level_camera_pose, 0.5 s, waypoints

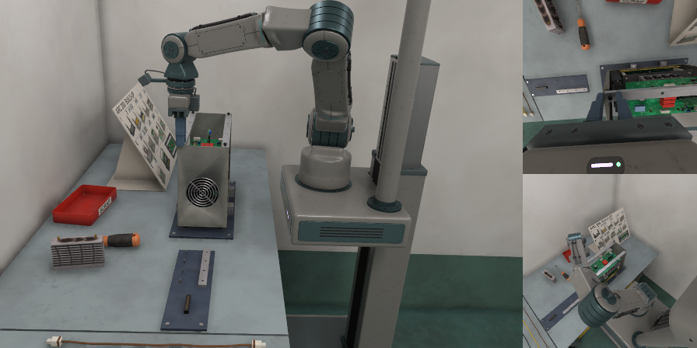R -181 378 1134, -1 100 0, -4 0 100, 22. Base. Camera 639, 2 38 93, 100 -6 0
R455595533499600500496500600022 B500500500

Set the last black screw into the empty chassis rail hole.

R455592534500600500496500600022
